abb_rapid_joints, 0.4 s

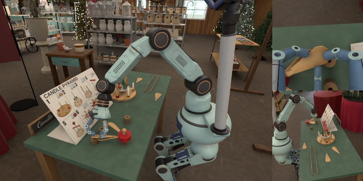R joints -18 30 96 46 36 28, 501 290 64, 10 53 -84, 69 -65 -32, 37, tips 0 -29 134, 19 11 130, -24 15 133. Torso joints 139. Base. Camera 292 836 624, 4 -88 -47, -100 -6 2
MoveAbsJ [-17.6,29.7,96.2,45.7,36.1,28.4], vmax, fine, tool0;
g_MoveTo 37.0;
Set_thumb [0.0,-29.4,133.5];
Set_index [18.7,10.5,130.4];
Set_middle [-24.5,15.0,133.0];
Set_torso [138.6];
Set_base [0.0,0.0,0.0];

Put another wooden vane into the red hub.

MoveAbsJ [-16.8,33.5,91.2,44.3,43.4,29.2], vmax, fine, tool0;
g_MoveTo 22.2;
Set_thumb [0.0,-24.6,131.3];
Set_index [18.6,10.4,130.3];
Set_middle [-20.1,7.7,129.7];
